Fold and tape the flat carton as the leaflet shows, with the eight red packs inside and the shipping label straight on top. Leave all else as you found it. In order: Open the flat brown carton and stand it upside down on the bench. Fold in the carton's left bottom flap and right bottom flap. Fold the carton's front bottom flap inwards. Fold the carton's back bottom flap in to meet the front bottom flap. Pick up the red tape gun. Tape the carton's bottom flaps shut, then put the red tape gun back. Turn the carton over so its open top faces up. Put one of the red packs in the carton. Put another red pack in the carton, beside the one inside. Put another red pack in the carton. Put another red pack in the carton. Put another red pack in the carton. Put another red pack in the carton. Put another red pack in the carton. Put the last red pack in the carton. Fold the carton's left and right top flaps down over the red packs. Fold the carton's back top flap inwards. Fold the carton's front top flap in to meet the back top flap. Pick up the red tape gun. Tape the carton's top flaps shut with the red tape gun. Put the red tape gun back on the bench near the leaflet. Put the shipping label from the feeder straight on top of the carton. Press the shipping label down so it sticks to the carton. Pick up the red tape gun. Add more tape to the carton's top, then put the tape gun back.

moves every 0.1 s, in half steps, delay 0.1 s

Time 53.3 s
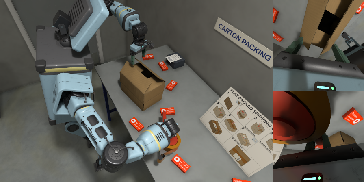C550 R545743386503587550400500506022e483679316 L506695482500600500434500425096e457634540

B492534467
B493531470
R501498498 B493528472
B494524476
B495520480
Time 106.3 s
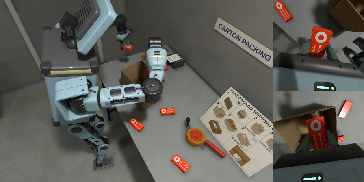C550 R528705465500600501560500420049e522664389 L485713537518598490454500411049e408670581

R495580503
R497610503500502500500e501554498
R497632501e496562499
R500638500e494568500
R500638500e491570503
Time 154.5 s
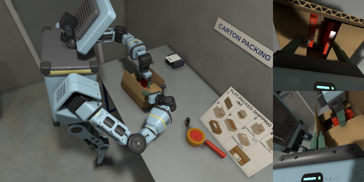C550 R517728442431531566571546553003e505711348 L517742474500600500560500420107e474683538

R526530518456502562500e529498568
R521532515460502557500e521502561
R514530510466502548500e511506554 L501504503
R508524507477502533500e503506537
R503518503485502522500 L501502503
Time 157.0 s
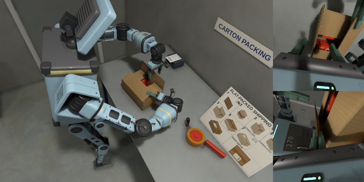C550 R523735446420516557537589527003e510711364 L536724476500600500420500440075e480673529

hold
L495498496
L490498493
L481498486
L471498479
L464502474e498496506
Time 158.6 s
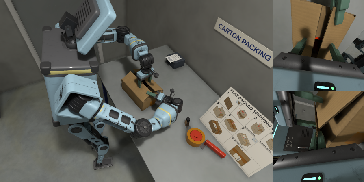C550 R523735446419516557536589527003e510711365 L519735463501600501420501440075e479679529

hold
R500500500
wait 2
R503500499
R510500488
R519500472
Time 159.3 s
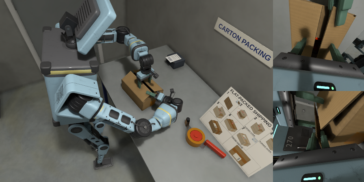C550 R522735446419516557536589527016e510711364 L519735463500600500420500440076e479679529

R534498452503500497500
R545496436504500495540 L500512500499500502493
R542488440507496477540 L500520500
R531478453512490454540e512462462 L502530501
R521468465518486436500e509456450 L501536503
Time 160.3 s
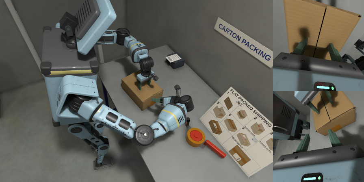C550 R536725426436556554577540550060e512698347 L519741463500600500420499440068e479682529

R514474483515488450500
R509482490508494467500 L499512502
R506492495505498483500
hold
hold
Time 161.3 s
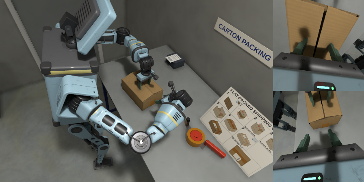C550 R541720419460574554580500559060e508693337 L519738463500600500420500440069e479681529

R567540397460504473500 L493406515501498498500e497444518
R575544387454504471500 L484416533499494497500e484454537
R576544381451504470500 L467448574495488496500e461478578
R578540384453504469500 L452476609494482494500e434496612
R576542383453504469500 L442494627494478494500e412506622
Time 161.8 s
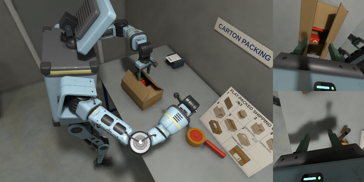C550 R559730391483596522583502556060e508686333 L515717471502600498423501437069e475669539

R578538384451504468500 L440496626494478494500e398506615
R579538380451504468500 L440496626494478494500e383504606
R576538383453504469500 L440496626494478494500
R572530388455504469500 L442494627494478492500
R564528400458504472500 L440496626494478492500
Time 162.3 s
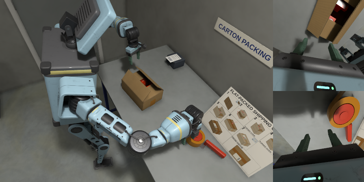C550 R580740360511597480585502552060e507685332 L500715505510599493437501422069e446671569

R549520429469502480500 L444496621494480494500
R529514459481500486500 L450496608495482496500
R514508481 L463496581497486497500
L476500549499492497500
L491500522
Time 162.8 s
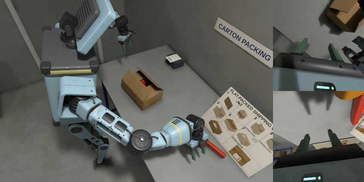C550 R591745343525587457586500550060e508687333 L486713534517598490452500413069e412671581

L498500506500498500500
hold
R500502500
L500500500
hold
R500502500
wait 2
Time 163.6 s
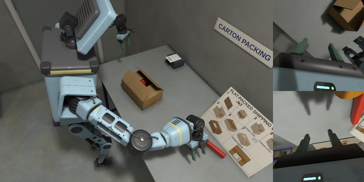C550 R591745343525587457586500550060e508687333 L485713537518598490453500412069e408671581

hold
B501497505
B505491519
B509484537
B512479549
B512477552
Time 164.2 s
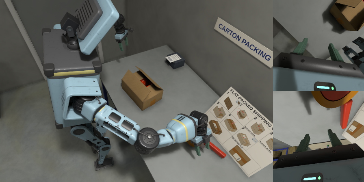C550 R604745355529587460581500558060e522687338 L480713539519598492462500408069e400671575

R501502498 B510481543
B507488527
hold
hold
hold
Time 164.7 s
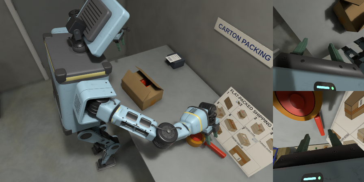C550 R616745367532587462576500565060e535687343 L476713539520598494470500405069e392671568

hold
hold
hold
hold
hold
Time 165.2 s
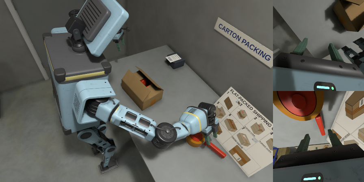C550 R615745367532587462576500565060e535687343 L475713539520598494470500405069e393671569

hold
hold
R504512502500498500500
R505528503500496500500
R509548505500494500500
R512562506500494500500
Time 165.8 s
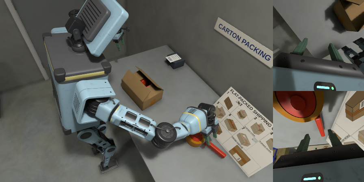C550 R616749367533587463575500567060e535689345 L475713539520598494470500405069e392671569

R512566502500494500500
R511558497
R508544493
R505532494
R502518496
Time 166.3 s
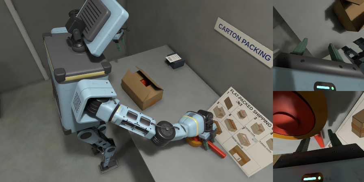C550 R618763367534587464573500569060e535694349 L475713539520598494470500405069e393671569

hold
hold
R500498500500500500460
R500500500500500500460
R500500500500500500460
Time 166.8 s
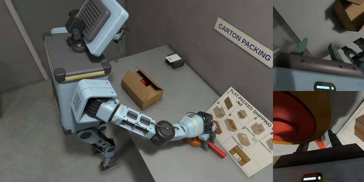C550 R619765367534587464572500569044e535695350 L475713539520598494470500405069e392671569

R500500500500500500460
R500500500500500500470
hold
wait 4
R500482500 L506500488502502501527
R500462500 L517502473501506503500
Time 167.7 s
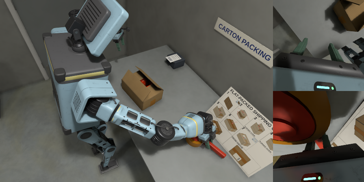C550 R618765367534587464572500569022e535695350 L475713539520598494470500405069e394671569

R501424503500500500500 L532502447503512504500
R495398506499498497500 L544504428503516506500
R487398520500488487500 L548506421503516506500
R478412534499480477500 L546506425503516506500
R470424545497474467500e479472442 L543506426503516506500e600498480
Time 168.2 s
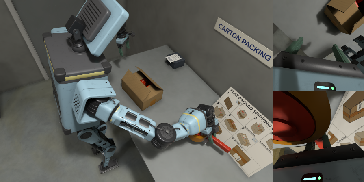C550 R618746369541584465569496572022e534688342 L484714525515599494460501409096e412672569

R461428558497466458500 L547504423505516507500
R452432570495460453500 L550504418505516507500
R446428582496454446500 L553506410504520509500
R438422594496450439500 L560506403503522508500
R430416599494446434500 L560506403504522509500
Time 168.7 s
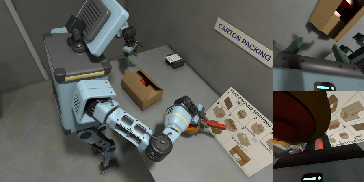C550 R605725388584552486531475592022e526684325 L499716500506600497443501418096e447673556

R427412602495444432500 L554506409505518507500e595492425
R423412600494446434500 L541504429504514505500e568490438
R420410603495446432500 L527502453501510503500
R417412603495446432500 L514502478499506502500
R413414602493446431500e502508505 L505502494
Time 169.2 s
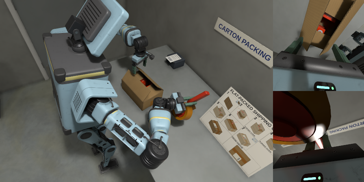C550 R585702414594493532467480592022e522687322 L510717481500600500433500426096e463671542

R414416597492448433500e508502511 L501500498
R418422588494450438500e511500514
R434440571495460450500e512502515
R455460547496474464500e510500512
R476478524497486480500
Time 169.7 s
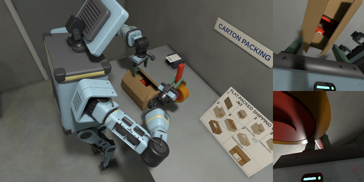C550 R565684436561455566430510571022e524688325 L511717481500600500432500426096e464671541

R491488509
R499498502499500497500
hold
hold
hold
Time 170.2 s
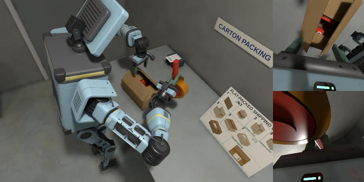C550 R562681439552451570427517567022e525688326 L511717481500600500432500426096e464671541

hold
R500494500 L497500501
hold
R500496500499500497500
hold
hold
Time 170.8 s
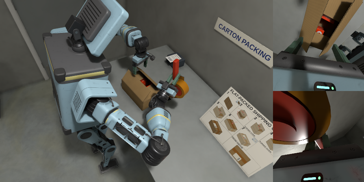C550 R562681439552451570427518567022e525688326 L511717481500600500432500426096e463671542

hold
B499505496
B497512489
B496519482
B495525477
B494530472
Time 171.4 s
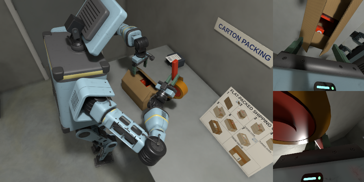C550 R559681438555451568430517569022e515688327 L509717482500600500430500429096e464671546

B493532470
B493533469
B493532470
B494529473
R502498501 B495525477
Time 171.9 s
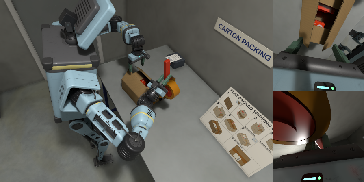C550 R549681437561451562437518576022e497688331 L504717486500600500423500437096e466671553

B496519482
B497511489
hold
hold
hold
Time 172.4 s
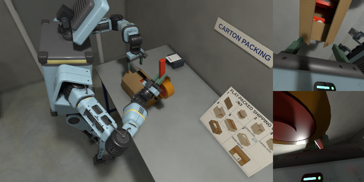C550 R543681438565451558442518579022e486688334 L501717489500600500419500441096e467671557

hold
hold
hold
hold
hold
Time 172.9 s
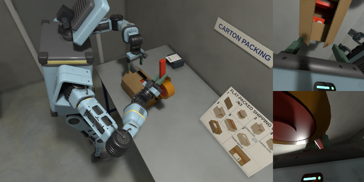C550 R544681437565451558442518579022e486688334 L501717489500600500419500441096e467671557

Le499484502
Le499456504
Le498438501
Le496436499
Le495436494
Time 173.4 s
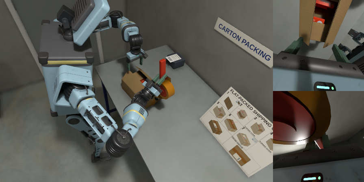C550 R544681437565451558442517579022e486688334 L501717489500600500419500441096e467660558

Le494436492
Le493436488
Le492442485
hold
hold
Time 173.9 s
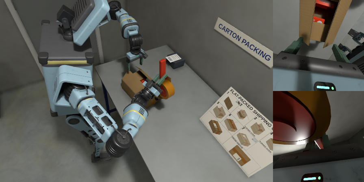C550 R544681437565451558442518579022e486687334 L502717489500600500419500441096e465646555

hold
hold
hold
L501518498e503502497
R500500500 L501540498
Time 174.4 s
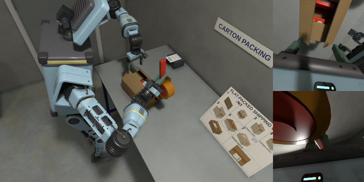C550 R544681437565451558442517579022e486688334 L502717489500600500419500441096e465646555

R502516501500500500500 L502562499
R504536499501500502500 L502570499
R509568498502500507500 L502564499
R511590499504502509500 L500550500
R506592502504502509500 L500546500e508520494
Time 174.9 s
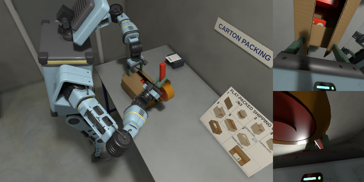C550 R545689437566452558441515579022e486691335 L502732488500600500419500441096e468654553

R502574507504500509500 L499548502e506518493
R494544515 L499544502
R487518523 L499538502
R484508527 L498530501
R486500521500502500500
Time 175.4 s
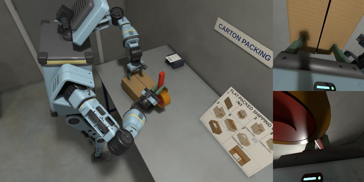C550 R544706440569455556441509580022e487699340 L502741488500600500419500441095e469658552

R492496512e508502509
hold
hold
hold
R499484504 L498514501
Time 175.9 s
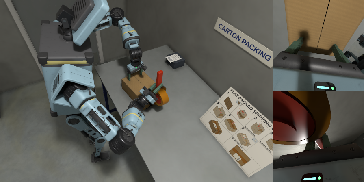C550 R542706443569455556442510581022e488700342 L502742488500600500419500441095e469659552

R498470506 L498516501
R498460506500498500500
R496454507
R495450509500500500500
R495454511501500498500
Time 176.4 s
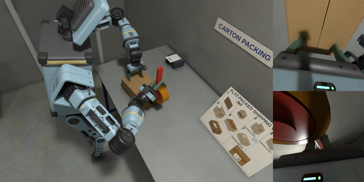C550 R541699443569455557441512580022e488698341 L502742488500600500419500441095e469659552

R489464518495500494500
R484472525490500493500
R481478530486500490500e512490510
R480484532483500487500e514490510
R481494530483500487500
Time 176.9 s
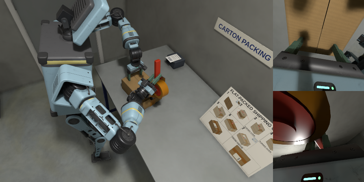C550 R537690449565456561442523578022e491694342 L502742488500600500419500441095e469659552

R481504530484500489500
R478506531486500490500
R478508533486500490500
R480508532486500490500
R480508532490500493500
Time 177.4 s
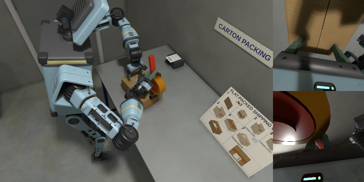C550 R532691456562458567446538575022e493696345 L502742488500600500419500441095e469659552

R481508528492500493500
R483508524495498496500 L499512502
R492506514 L499500502
R498504508 L501484502500506500500
L510472507496532501500
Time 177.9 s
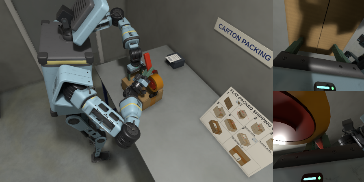C550 R527692463558460571449550570022e495698348 L502742488500600500419500441096e469658552

L521468512491560502474
L527482516489578503500
R500506500503500505500 L532496518487586502500e493538517
L532504520486590504500e497544512
L532504520487592502500e500550506
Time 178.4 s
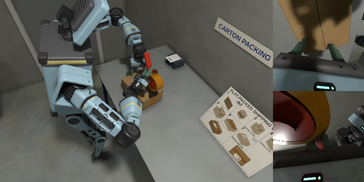C550 R527692463558459571449549570022e495698348 L508736491496600493400496492070e467662557

Re503500503 L530504519487592502500e502548499
L528504519489586503500
L525508516489572501500
L514524510494546500500
L505532504498522499500
